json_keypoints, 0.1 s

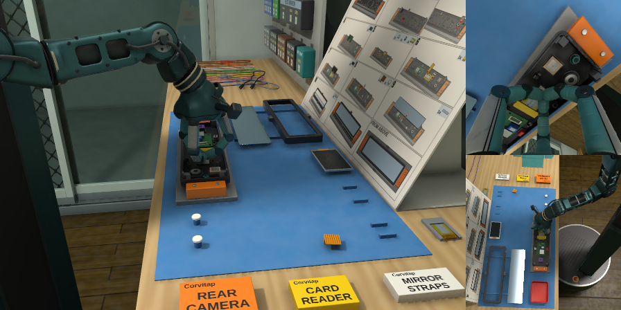R 242 217 33, 1 1 -100, -77 -64 -1, 0, tips 0 -8 137, 7 4 137, -6 4 138. Base. Camera 594 -423 370, -37 83 -41, 92 40 -2
{"arm": {"points": [240.6, 216.7, 152.8, 249.2, 223.8, 32.9, 233.8, 211.0, 32.7], "thumb": [0.0, -8.3, 137.3], "index": [6.8, 3.9, 137.1], "middle": [-6.5, 3.7, 137.7]}, "base": [0.0, 0.0, 0.000]}

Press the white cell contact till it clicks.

{"arm": {"points": [240.9, 217.1, 141.8, 249.1, 223.7, 21.8, 233.7, 210.9, 21.7], "thumb": [0.0, 0.7, 131.3], "index": [-3.2, -2.1, 129.1], "middle": [4.5, -3.3, 128.7]}, "base": [-0.1, 0.0, 0.000]}
